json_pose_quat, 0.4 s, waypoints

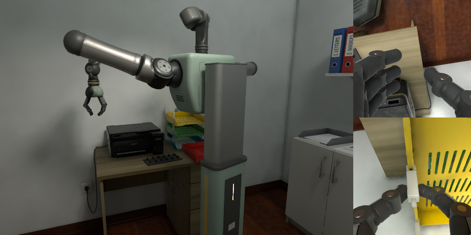R 533 -465 281, 36 -12 -92, 32 95 0, 7, tips 0 -12 144, 23 96 135, 0 12 146, -23 96 135. L 448 414 377, -1 0 -100, 51 86 0, 29, tips 0 24 145, 23 -22 146, 0 -22 147, -23 -23 146. Base. Camera -789 773 582, 79 -58 -19, -59 -81 -1
{"right": {"position": [0.533, -0.465, 0.281], "rotation": [0.192, 0.161, 0.968, -0.032], "gripper": 0.007, "thumb": [0.000, -0.012, 0.144], "index": [0.023, 0.096, 0.135], "middle": [0.000, 0.012, 0.146], "ring": [-0.023, 0.096, 0.135]}, "left": {"position": [0.448, 0.414, 0.377], "rotation": [0.005, -0.266, -0.964, -0.001], "gripper": 0.029, "thumb": [0.000, 0.024, 0.145], "index": [0.023, -0.022, 0.146], "middle": [0.000, -0.022, 0.147], "ring": [-0.023, -0.023, 0.146]}, "base": [0.000, 0.000, 0.000]}

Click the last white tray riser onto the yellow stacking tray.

{"right": {"position": [0.531, -0.464, 0.289], "gripper": 0.000, "thumb": [0.000, 0.019, 0.124], "index": [0.023, 0.090, 0.139], "middle": [0.000, -0.033, 0.110], "ring": [-0.023, 0.090, 0.139]}, "left": {"ring": [-0.023, -0.022, 0.146]}}
